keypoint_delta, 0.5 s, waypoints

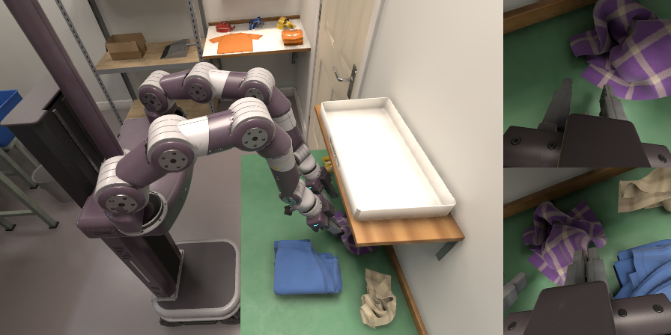R 209 783 452, 62 77 -10, -15 0 -99, 7. L 230 836 598, 53 78 -34, -54 1 -84, 38. Base. Camera 1653, -5 73 68, 100 7 0

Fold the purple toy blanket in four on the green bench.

R489503493500501504498501495 L521510486468502483487503468 B500500500
